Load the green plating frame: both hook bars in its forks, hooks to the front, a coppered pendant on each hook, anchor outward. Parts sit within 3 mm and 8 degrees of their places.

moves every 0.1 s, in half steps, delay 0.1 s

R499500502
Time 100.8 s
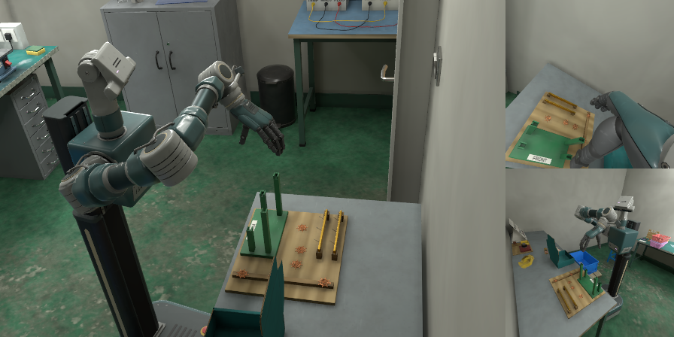C535 R480699564500600500591500458096t515488623i521606624m504606625r487607622l472604602e430658495

R499496502
R499486502e500488500
R498472503e500472500
R498458503e500460500
R498450503e500456500
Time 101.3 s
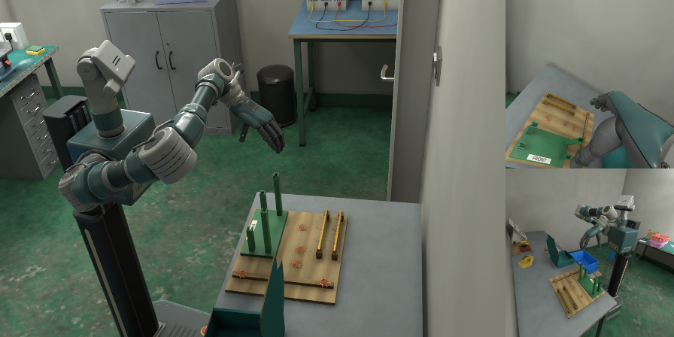C535 R480696564500600500591501458096t515488623i521606624m504606625r487607622l472604602e430655495

R499444502e499454502
R499452502e500458500
R499458502e500460500
R498464503e501462498
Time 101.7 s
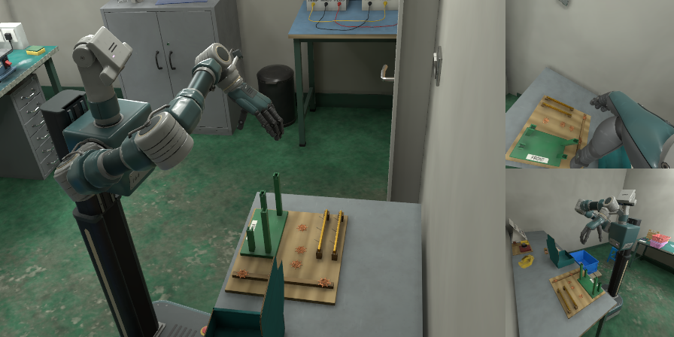C535 R480686564500600500591501458096t515488623i521606624m504606625r487607622l472604602e430646496

R498460503e501460498
R498458503e503458499
R499452502e500456500
R499454502e500458500
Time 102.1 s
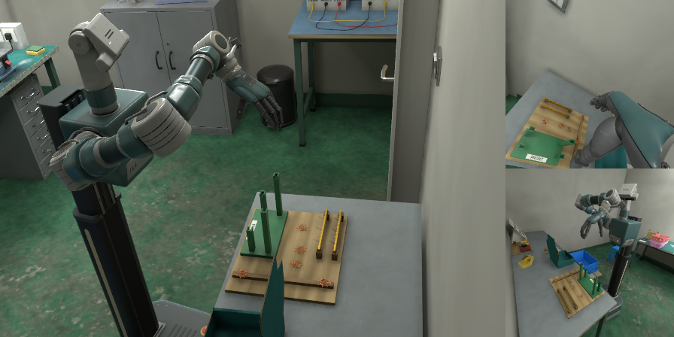C535 R480677564500600500591501458096t515488623i521606624m504606625r487607622l472604602e430637496

R499458502e500460500
R498460503e501460498
R498458503e501458498
R498458503e503458499
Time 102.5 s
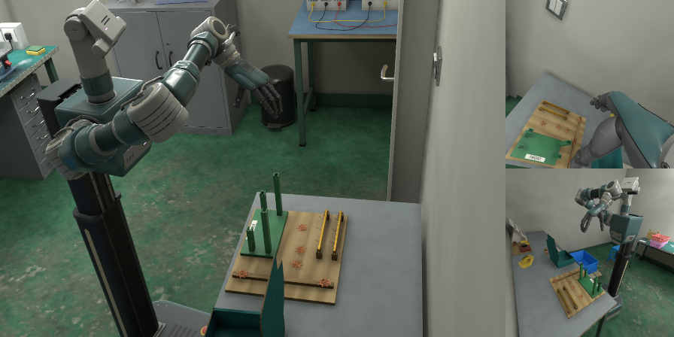C535 R480669564500600500591501458096t515488623i521606624m504606625r487607622l472604602e430628496

R499466502e504460498
R499480502e504476498
Re501490498
hold
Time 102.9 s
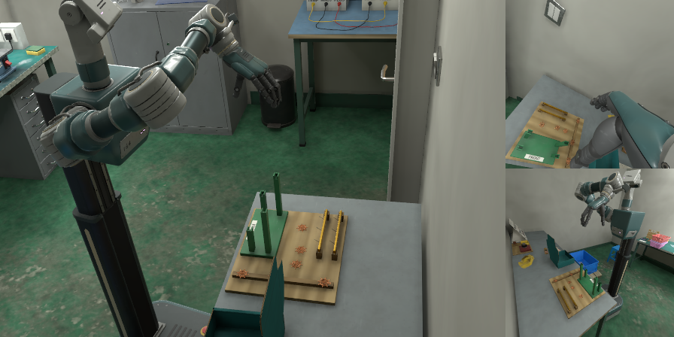C535 R480662564500600500591500458096t515488623i521606624m504606625r487607622l472604602e430620495

hold
hold
hold
B501506500
B504519500
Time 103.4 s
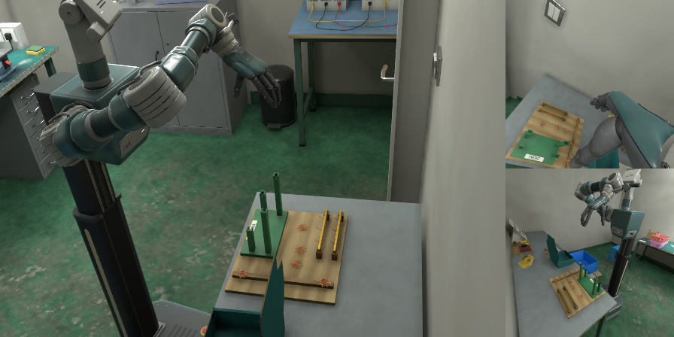C535 R480662564500600500591501458096t515488623i521606624m504606625r487607622l472604602e430620495

B507534500
B509546500
B510551501
B509550500
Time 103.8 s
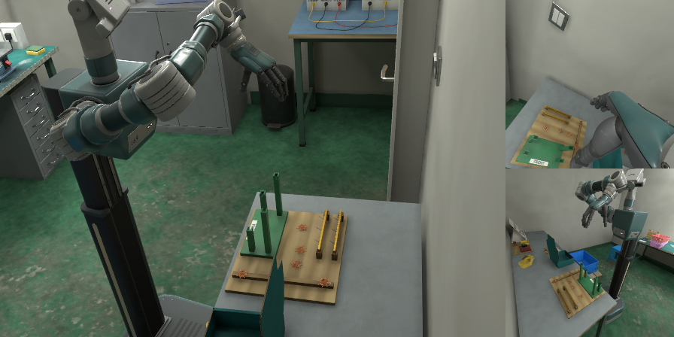C535 R487662573500600501591501458096t515488623i521606624m504606625r487607622l472604602e438620506

B508541500
B505526500
R492496494 B502510500
hold
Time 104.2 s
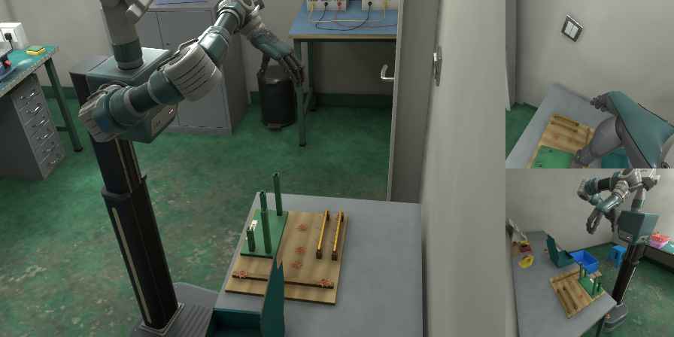C535 R498662589499600500591501458096t515488623i521606624m504606625r487607622l472604602e448620519

hold
hold
hold
hold
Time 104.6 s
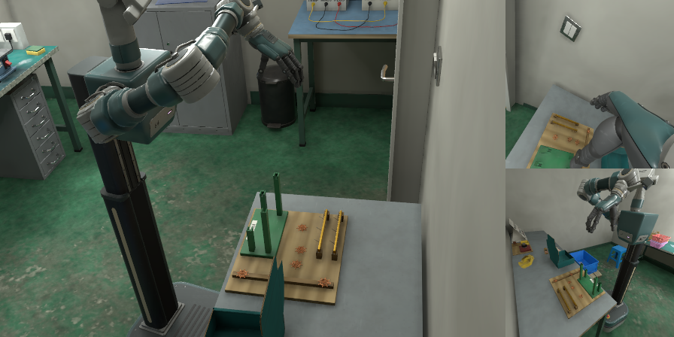C535 R496661587500600501591500458096t515488623i521606624m504606625r487607622l472604602e447620519

hold
hold
hold
hold
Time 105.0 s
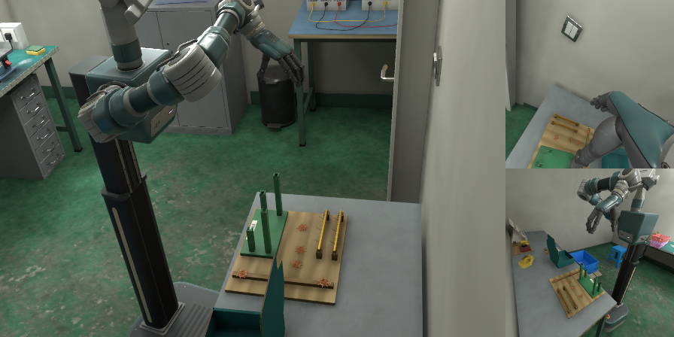C535 R497662588500600500591501458096t515488623i521606624m504606625r487607622l472604602e448620519

hold
Ri501500500r500489501l500498501
Ri502500500m501500500r500458494l502476507
Ri502500500m502500500r502437467l506446496
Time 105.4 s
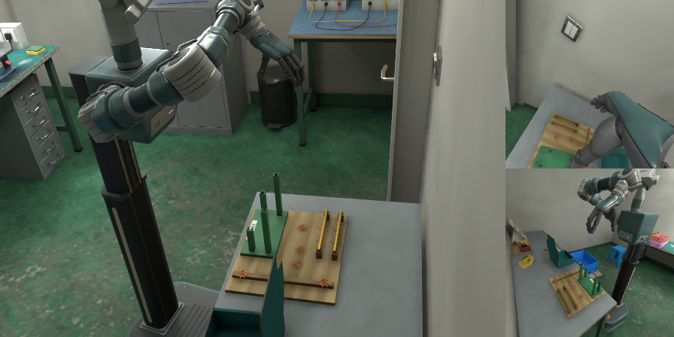C535 R497662588500600500591501458096t515488623i522605624m504606625r487599622l472602603e448620519

Rm502500500r503450448l507439468
Rl505462455
Rl501489465
Rl500500486
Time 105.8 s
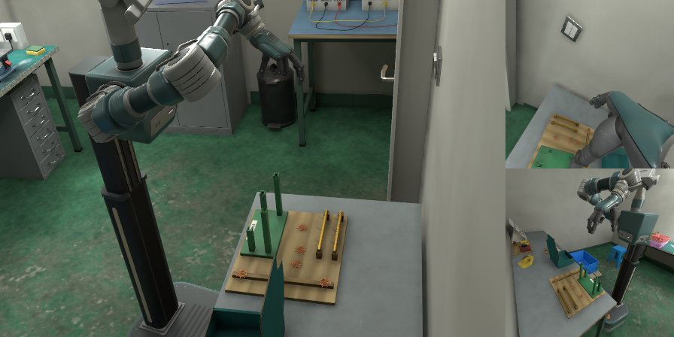C535 R497662587500600500591501458096t515488623i523606624m506606625r490539572l479537570e448620519

Ri500498501r500501495l500502494
R497508498505504503500t500506501i500491501m500494500e496500492
R492520490513512509500t500511501i500486501m500488500e489498480
R485540473530526520500t500512501i501488500m500488500e486520457
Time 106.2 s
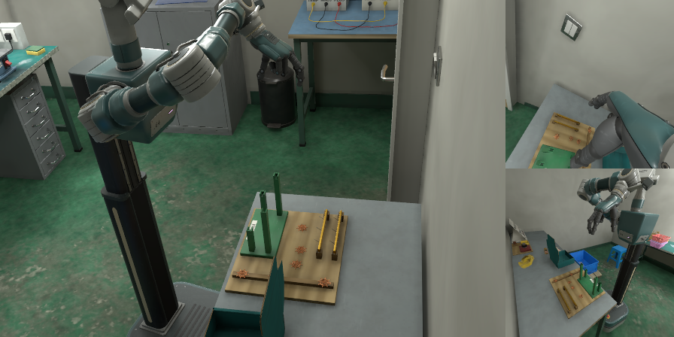C535 R497663587498600503590503456094t515491624i523599626m506603625r490540567l478539560e447620519

R476564457549542531500t500513500i501490500m500488500e488558426
R467584446563556543500t500512500i500489500m500488500e484592407
R458592444567566551500t500513500i500489500m500488500
R451590454565572557500t500513500i500489500m500488500
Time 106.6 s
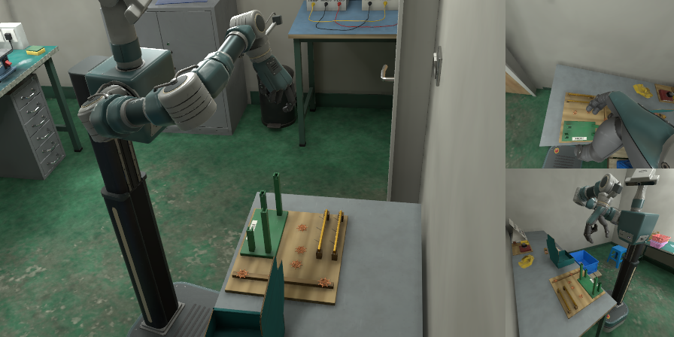C535 R491676580481590540567541439062t515507624i524583626m506586625r490540566l479539560e445630506

R448582466561574559500t500511500i500489500m500488500
R449572479556574563500t500510500i500494500m500490500e450614432
R451564486554574566500t500502500i500495500m500495500e442604440
R457554492549574570500t500502500m500497500
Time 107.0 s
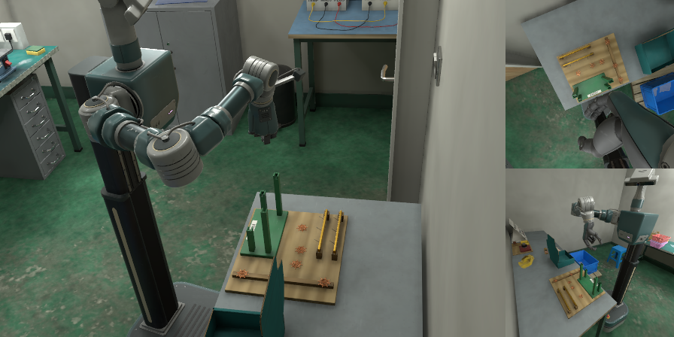C535 R481691574483554582506584446036t515521624i524572626m506572625r490540566l479539560e436653488

R462544496547572573500t500503499i500497499m500498499
R473534501545570575500t501514497i499493498m500493498r500500497l500500498
R483526503543570576500t500502500i500499500m500499500r500500499l500499500
R495518504541568577500t500508499i500497500m500496499r500500498l501500499
